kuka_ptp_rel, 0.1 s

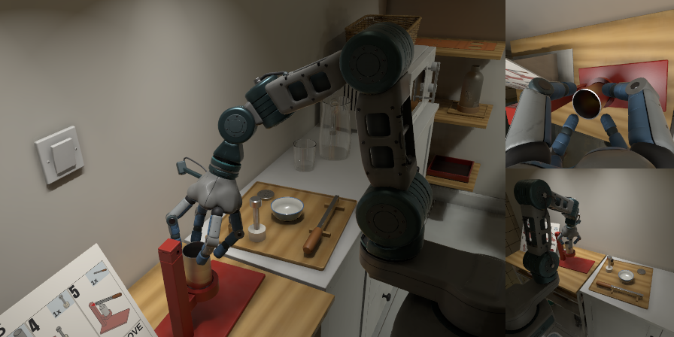R joints -1 -4 4 123 -29 38 158, 555 174 187, 15 40 -90, -62 -67 -40, 66, tips 0 -43 157, 41 0 156, 0 42 157, -42 0 157. Torso joints 591. Camera 20 692 740, 53 -71 -46, -81 -58 -4

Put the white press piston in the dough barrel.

PTP_REL {A1 0.49, A2 0.25, A3 -1.10, A4 -0.61, A5 -1.09, A6 1.66, A7 0.71}
GRIP(67.5)
